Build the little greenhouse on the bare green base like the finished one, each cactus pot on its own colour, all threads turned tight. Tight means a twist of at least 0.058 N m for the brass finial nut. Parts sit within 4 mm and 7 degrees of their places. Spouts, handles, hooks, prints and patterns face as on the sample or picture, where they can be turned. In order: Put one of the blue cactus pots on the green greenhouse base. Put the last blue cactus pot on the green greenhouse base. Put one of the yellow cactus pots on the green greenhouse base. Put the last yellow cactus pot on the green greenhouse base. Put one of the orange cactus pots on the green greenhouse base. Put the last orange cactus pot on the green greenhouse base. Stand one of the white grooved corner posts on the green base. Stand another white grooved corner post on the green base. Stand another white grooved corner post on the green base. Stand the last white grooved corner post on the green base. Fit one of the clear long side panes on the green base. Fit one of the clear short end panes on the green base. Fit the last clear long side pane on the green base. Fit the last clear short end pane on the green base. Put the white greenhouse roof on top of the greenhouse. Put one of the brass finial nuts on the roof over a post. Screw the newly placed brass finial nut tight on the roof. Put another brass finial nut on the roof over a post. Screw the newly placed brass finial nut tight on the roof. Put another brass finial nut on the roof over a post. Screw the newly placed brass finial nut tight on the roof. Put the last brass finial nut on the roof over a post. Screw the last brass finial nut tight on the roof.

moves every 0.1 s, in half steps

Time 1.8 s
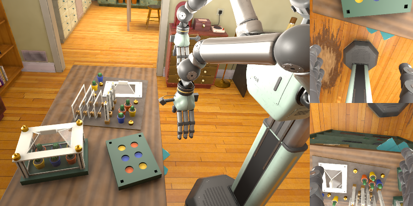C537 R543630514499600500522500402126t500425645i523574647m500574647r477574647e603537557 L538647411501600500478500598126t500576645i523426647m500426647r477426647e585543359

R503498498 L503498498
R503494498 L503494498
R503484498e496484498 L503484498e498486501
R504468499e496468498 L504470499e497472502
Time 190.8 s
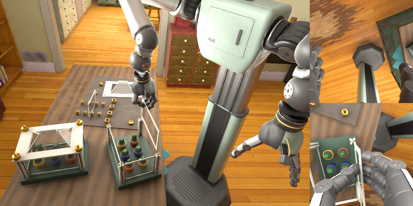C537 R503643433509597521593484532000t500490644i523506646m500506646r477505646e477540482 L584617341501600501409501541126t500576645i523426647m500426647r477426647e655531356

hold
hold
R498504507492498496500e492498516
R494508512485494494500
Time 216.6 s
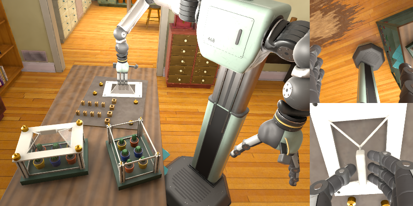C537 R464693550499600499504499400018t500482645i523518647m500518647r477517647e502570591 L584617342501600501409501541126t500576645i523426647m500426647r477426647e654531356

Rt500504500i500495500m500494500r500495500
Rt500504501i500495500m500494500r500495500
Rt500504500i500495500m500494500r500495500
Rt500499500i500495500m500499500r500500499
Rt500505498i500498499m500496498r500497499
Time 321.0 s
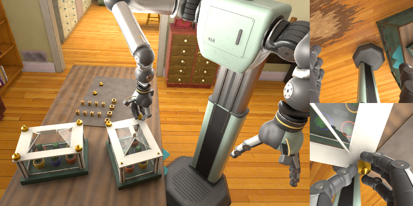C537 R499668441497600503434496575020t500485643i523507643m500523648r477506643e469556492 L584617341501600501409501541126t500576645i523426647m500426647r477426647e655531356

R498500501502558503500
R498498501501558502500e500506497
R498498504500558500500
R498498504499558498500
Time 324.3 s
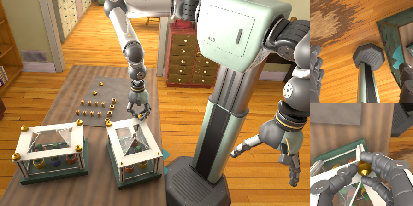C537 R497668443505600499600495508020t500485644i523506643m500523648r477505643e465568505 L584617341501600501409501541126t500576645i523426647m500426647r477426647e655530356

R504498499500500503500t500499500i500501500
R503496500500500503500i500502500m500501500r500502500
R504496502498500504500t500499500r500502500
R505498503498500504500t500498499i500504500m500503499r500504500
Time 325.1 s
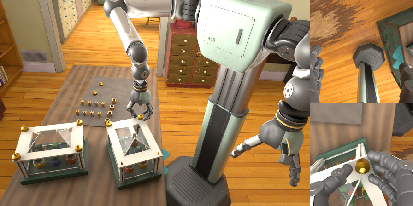C537 R498668442502600498600498508038t500474644i523521645m500530647r477520645e465568503 L585617341501600501409501541126t500576645i523426647m500426647r477426647e655530356

Rm500498500
R501496504m500497500
R501482504m500497500
R499468506r500501500e498474501 Le494498499
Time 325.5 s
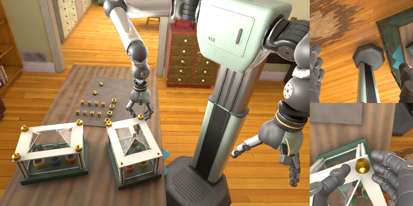C537 R498666442502600498600498508037t500472645i523525647m500527647r477525646e465567504 L584617341501600501409501541126t500576645i523426647m500426647r477426647e655530356

R486458521e498452520
R468456540e496448544
R451476561
R439500578500500500500
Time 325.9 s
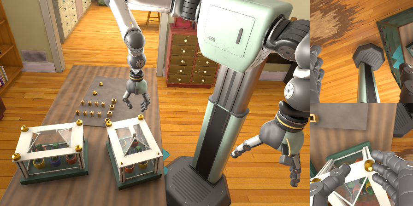C537 R491659450502600498600499508036t500472645i523525647m500526647r477526647e464558514 L585617341501600501409501541126t500576645i523426647m500426647r477426647e655530356

R433516586
R433520583
R435524579
R435526579
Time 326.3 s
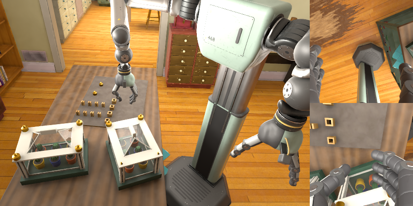C537 R476663468502600498600499508036t500472645i523525647m500526647r477526647e465561535 L584617342501600501409501541126t500576645i523426647m500426647r477426647e655530356

R438526579
R436526581
R437528578
R435530579
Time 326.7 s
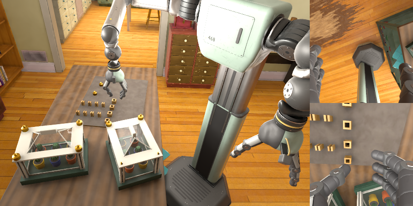C537 R462669485501600498600499508036t500472645i523525647m500526647r477526647e470564551 L584617341501600501409501541126t500576645i523426647m500426647r477426647e655530356

R438530579
R438530577
R437530578
R438530577
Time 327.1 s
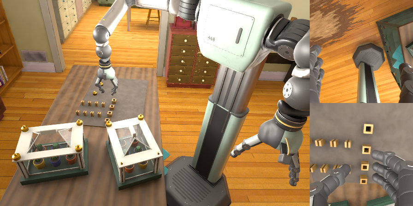C537 R449676499501600499600499508036t500472645i523525647m500526647r477526647e474567560 L584617342501600501409501541126t500576645i523426647m500426647r477426647e655530356

R439532578
R438534577
R440534575
R443534573
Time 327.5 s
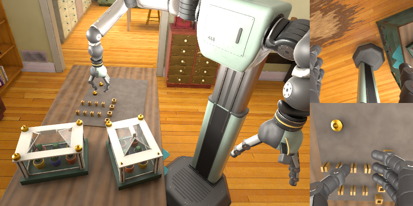C537 R433684518501600499600499508036t500472645i523525647m500526647r477526647e476569563 L584617342501600501409501541126t500576645i523426647m500426647r477426647e655530356

R448532564
R456530555
R465526543
R475522533
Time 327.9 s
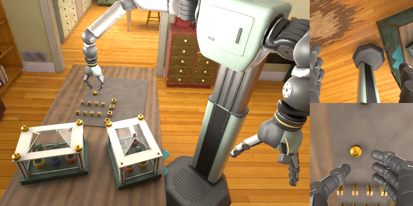C537 R424691530501600499600499508036t500472645i523525647m500526647r477526647e474573560 L584617342501600501409501541126t500576645i523426647m500426647r477426647e654530356

R486518518
R496514508
hold
R504500499
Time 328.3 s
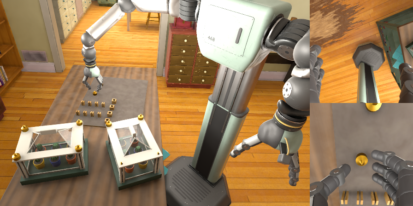C537 R421695533501600499600499508036t500472645i523525647m500526647r477526647e474574558 L584617342501600501409501541126t500576645i523426647m500426647r477426647e655530356

hold
R503498500
hold
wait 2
R503496498
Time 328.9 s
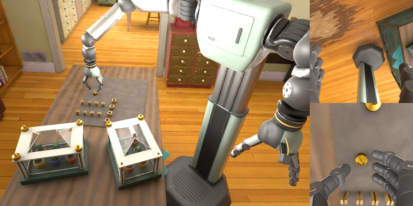C537 R421695533501600499600499508036t500472645i523525647m500526647r477526647e474574558 L584617342501600501409501541126t500576645i523426647m500426647r477426647e654530356

hold
hold
hold
R503510500
R502522499
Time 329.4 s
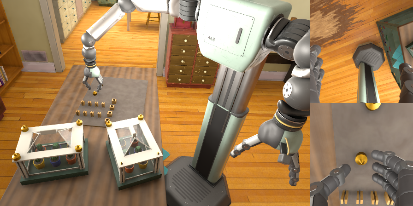C537 R421695533501600499600499507036t500472645i523525647m500526647r477526647e473575557 L584617342501600501409501541126t500576645i523426647m500426647r477426647e654530356

R502532499
R502534499t500502500i500498500m500498500r500498500
R503526500t500503499i500499500m500499500r500499500
R503516500t500508498i500496499m500497499r500497499
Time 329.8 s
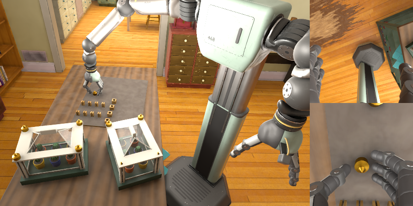C537 R421703532501600499600499508034t500473645i523524647m500525646r477525646e472579554 L584617341501600501409501541126t500576645i523426647m500426647r477426647e654530356

R503506500t500501500i500499500m500500501r500500501
Rt500505499i500497500m500497500r500497500
Rt500498500i500501500m500499500r500499500
Rt500500501i500499500m500498500r500498500
Rt500503501i500496500m500496500r500496500
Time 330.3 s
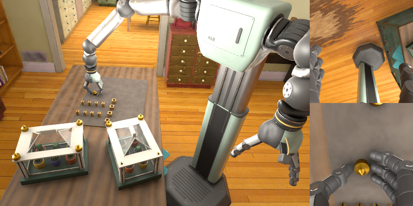C537 R421704532501600499600499508029t500477644i523522646m500523646r477523646e472579553 L584617342501600501409501541126t500576645i523426647m500426647r477426647e655530356

Rm500495500r500495500
Rt500505500i500495500m500495500r500495500
Rt500502500i500499500m500498500r500499500
Rt500506498i500498499m500497499r500499499
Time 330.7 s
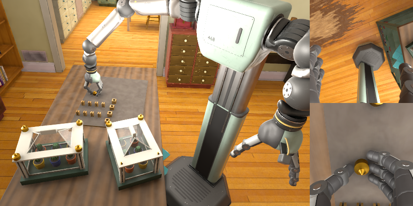C537 R421704532501600499600499507023t500479645i523518646m500520647r477518647e472579553 L584617342501600501409501541126t500576645i523426647m500426647r477426647e655530356

Rt500511496i500496499m500494498r500496499
Rt500515494i500494498m500492497r500494498
Rt500512495m500491497
Rt500511496i500495499m500487496r500495499
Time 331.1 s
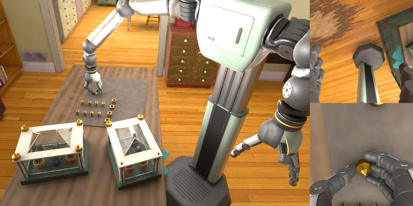C537 R421704532501600499600499507020t500485643i523513645m500522647r477513645e472579553 L584617342501600501409501541126t500576645i523426647m500426647r477426647e655530356

Rt500509497m500485495r500497499
hold
Rm500484495
R503494500r500499500
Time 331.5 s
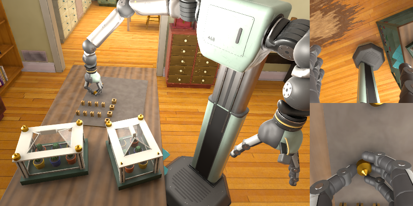C537 R421704532501600499600499507020t500485643i523510644m500522647r477511644e472579553 L584617342501600501409501541126t500576645i523426647m500426647r477426647e655530356

R503482500
R505466496500496500500
R513452472500486500500t500508498
R524442443500476500500t500507498m500485496
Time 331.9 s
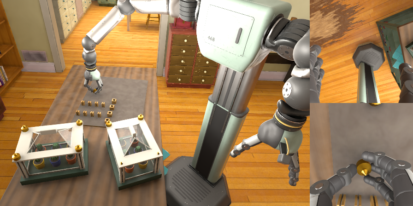C537 R421699532501600499599499510020t500485643i523510644m500522647r477510644e473576556 L584617342501600501409501541126t500576645i523426647m500426647r477426647e655530356

R533442423500470500500i500501500r500501501
R536446413500468500500t500506498m500489497
R537452408500466500500t500505498i500502501r500502501
R537456408500466500500t500504499i500502501m500490497
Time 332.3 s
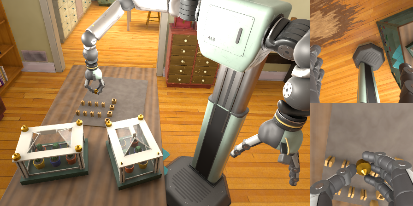C537 R429686512500600499593500536020t500484644i523511645m500522647r477511645e472571555 L584617342501600501409501541126t500576645i523426647m500426647r477426647e654530356

R537458408500466500500t500503499i500502501r500502500
R538458406500466500500t500503499m500491497e477482452
R541460407500466500500t500503499i500502500
R538460406500466500500i500501500m500489497
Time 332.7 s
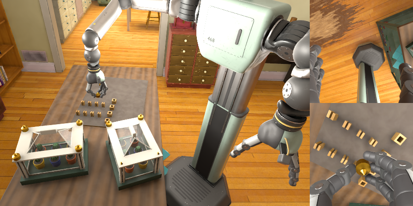C537 R437678491500600499581500558021t500483645i523512645m500521647r477513645e469567547 L584617342501600501409501541126t500576645i523426647m500426647r477426647e655531356

R538462406500466500500t500506498m500489497
R537464405500466500500t500508498i500499500m500488497r500499500
R539464403500466500500t500508497
R539464403500466500500i500498500
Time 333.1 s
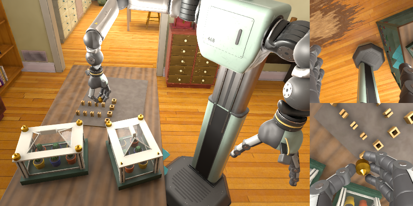C537 R445670470500600500564500577020t500483645i523512645m500521647r477512645e465565533 L584617341501600501409501541126t500576645i523426647m500426647r477426647e655530356

R538466406500468500500m500490497e491480418
R540466405500468500500t500506498i500499500e496480411
R540468402500466500500t500504499i500501500m500491497r500501500e501482405
R539470403500466500500
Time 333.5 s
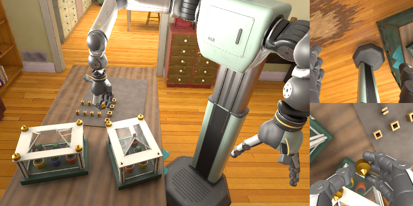C537 R453663449500600500542500591021t500483645i523511645m500521647r477512645e464560515 L584617341501600501409501541126t500576645i523426647m500426647r477426647e655530356

R539468403499466498500t500503499i500502500
R538470406499466498500m500492498r500501501
R538472406500466500500
R538474406500466500500t500505498m500490497
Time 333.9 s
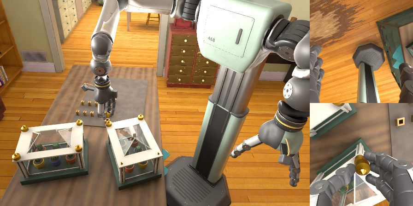C537 R462657427500600500517500598021t500482645i523513645m500520647r477513646e468557496 L584617341501600501409501541126t500576645i523426647m500426647r477426647e655530356

R538474406498466501500t500506498r500499500
R539476403498466501500
R539478403500468500500
R539480403500466500500
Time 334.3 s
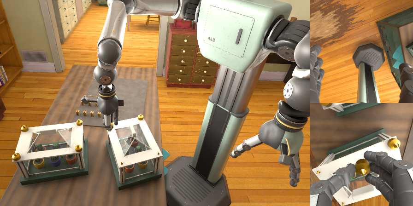C537 R469653409500600500495500600021t500482645i523513645m500520647r477513646e477555475 L584617341501600501409501541126t500576645i523426647m500426647r477426647e655530356

R537486405498466501500
R538492406498468501500
R534502417498470501500t500505499m500491498r500501500
R528512429498474501500
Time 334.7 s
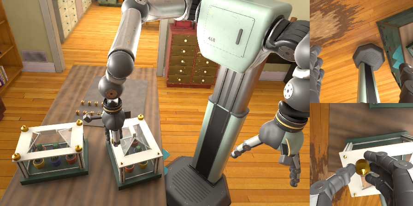C537 R478651385500600501468499595021t500482645i523513645m500520647r477513646e493557455 L585617341501600501409501541126t500576645i523426647m500426647r477426647e655530356

R518528455498482501500
R509538483498488501500t500505498m500492497
R502532499t500504499m500493498
R499524506499492498500t500503499i500501501m500494498r500501500
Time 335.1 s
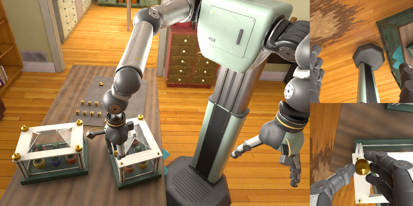C537 R481657378499600501458499591021t500482646i523513645m500520647r477514646e502563447 L585617341501600501409501541126t500576645i523426647m500426647r477426647e655530356

R501510507500456500500
R502502506498414501500
R504496505500394500500m500495498
R501496504501398502500
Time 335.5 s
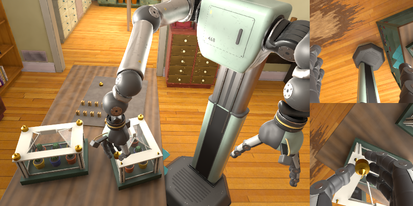C537 R481660378499600500418499557021t500481646i523514646m500520647r477514646e501560448 L584617341501600501409501541126t500576645i523426647m500426647r477426647e655530356

R501498504500438500500
R499498506500480500500m500493498
Rt500505498
R499498506
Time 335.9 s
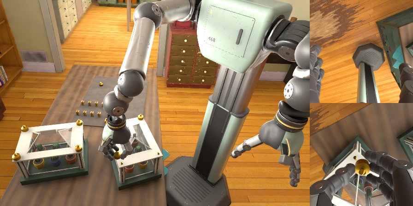C537 R481660378498600500405499532021t500481646i523514646m500520647r477514646e502558448 L585617341501600501409501541126t500576645i523426647m500426647r477426647e655530356

hold
Rr500499500
R501498507t500506498i500499499m500492498
R500498510
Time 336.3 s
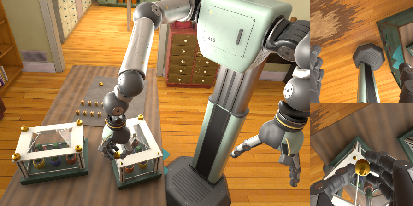C537 R481660378498600500405498532021t500482645i523514646m500520647r477514646e502558448 L584617341501600501409501541126t500576645i523426647m500426647r477426647e655530356

hold
hold
hold
R507502502500488500500
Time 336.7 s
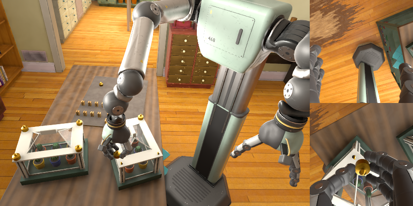C537 R481660379498600500405499532021t500482645i523513645m500520647r477514646e501558448 L584617341501600501409501541126t500576645i523426647m500426647r477426647e655530356

R513508500500478500500
R517512499499472498500e509514493
R517514499499472498500e507516492
R510516500498478501500
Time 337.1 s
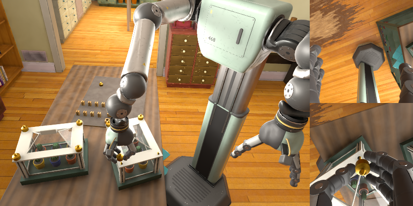C537 R484662378499600499401499514021t500482645i523513645m500520647r477514646e502559447 L585617341501600501409501541126t500576645i523426647m500426647r477426647e655530356

R505518503498486501500
R502516503
R501514504
R501512504500500500500
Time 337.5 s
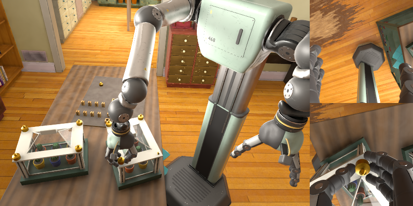C537 R484667377499600499400499508021t500482645i523513645m500520647r477514646e503561447 L584617341501600501409501541126t500576645i523426647m500426647r477426647e655530356

R501508504
R501504504
R501502504
hold
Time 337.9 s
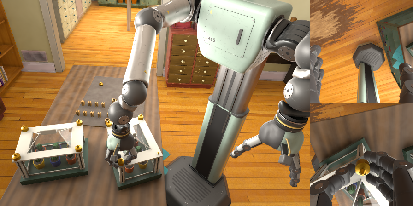C537 R484668377499600499400499507021t500482645i523513645m500520647r477514646e503562447 L584617341501600501409501541126t500576645i523426647m500426647r477426647e655530356

hold
R501498504500544500500
R501500502500588500500
R501500502499604498500
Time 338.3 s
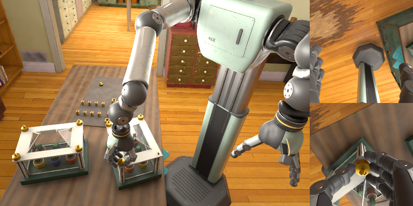C537 R484668377498600499405499530021t500482645i523513645m500520647r477514646e504565446 L584617341501600501409501541126t500576645i523426647m500426647r477426647e655530356

R501498504499604498500
R499498506500606500500
R499498506502606499500
R499500506499606498500
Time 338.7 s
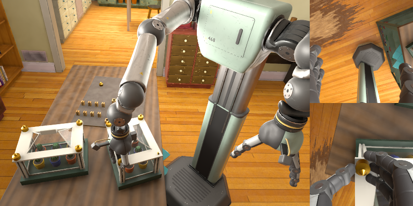C537 R484668377499600500454499589021t500482645i523513645m500520647r477514646e507572445 L584617341501600501409501541126t500576645i523426647m500426647r477426647e655530356

R501500507500604500500e521522491
R499498508500606500500e515512493
R501498507500604500500e509504495
R499500508499606498500e503506500
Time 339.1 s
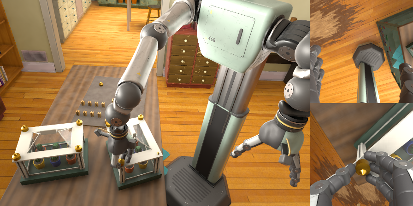C537 R483668377501600500532499595021t500482645i523513645m500520647r477514646e508574444 L585617341501600501409501541126t500576645i523426647m500426647r477426647e655530356

R499500508500604500500e502504499
R500500510500604500500
R502498509500604500500e498504501
R500498510499606498500m500491497e492504506
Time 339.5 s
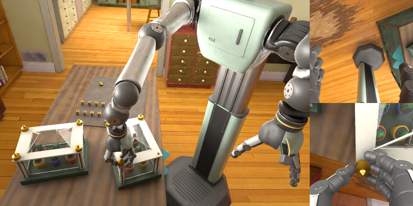C537 R483669377502600500594498535021t500482645i523513645m500520647r477514646e506574445 L584617341501600501409501541126t500576645i523426647m500426647r477426647e655530356

R500498510499606498500e491504507
R501500512500606500500e491504505
R503500510500604500500e492504503
R503498508500606500500i500499500m500491497e498506504
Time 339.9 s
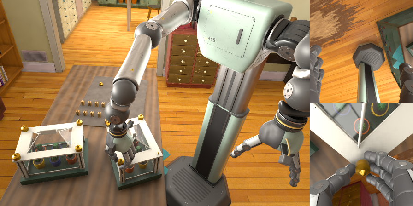C537 R483669378502600498591498458020t500482645i523513645m500520647r477514646e502574448 L585617341501600501409501541126t500576645i523426647m500426647r477426647e655530356

R503498508500606500500e500508500
R503500508499606498500m500490497e497508500
R503500508499606498500e497506500
R503498508499606498500e500504497
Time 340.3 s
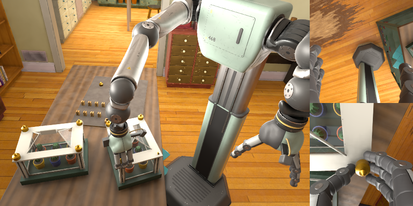C537 R483669378501600497533497406020t500482645i523512645m500520647r477514646e500575449 L584617341501600501409501541126t500576645i523426647m500426647r477426647e655530356

R503498508500606500500m500492497e503502495
R503500508502606499500e511500491
R504498505500606500500t500504499m500494498e509500493
R504498505500604500500t500501500m500497500e512502493
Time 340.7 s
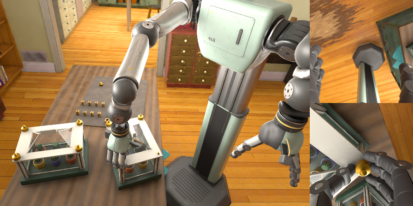C537 R484669378499600497456497410021t500483645i523512645m500521647r477514646e500574449 L585617341501600501409501541126t500576645i523426647m500426647r477426647e655530356

R502498506499598498500t500499500m500500501
R502498506499562498500t500499500i500501500r500501500
R502500506500522500500t500499500i500502500m500500499r500502500
Rt500498500m500500499
